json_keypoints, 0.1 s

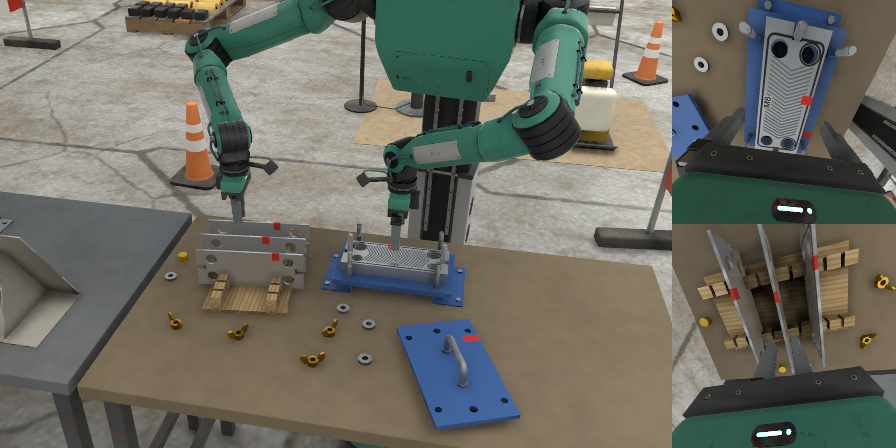R 431 -402 1022, 0 1 -100, 97 24 0, 22. L 323 -31 992, 0 0 -100, -99 -15 0, 110. Base. Camera 1679 280 1879, -80 -28 -53, -34 94 1
{"right": {"points": [431.8, -403.4, 1141.6, 410.8, -407.3, 1021.6, 451.6, -397.1, 1021.5]}, "left": {"points": [322.4, -30.9, 1112.2, 258.8, -40.7, 991.9, 387.3, -21.1, 992.6]}, "base": [0.0, 0.0, 0.000]}

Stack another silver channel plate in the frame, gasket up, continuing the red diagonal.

{"right": {"points": [431.9, -405.5, 1122.4, 412.0, -410.7, 1002.3, 452.4, -399.5, 1002.5]}, "left": {"points": [322.9, -31.2, 1114.4, 259.0, -40.8, 994.2, 387.5, -21.1, 994.6]}, "base": [-0.1, -0.2, 0.000]}
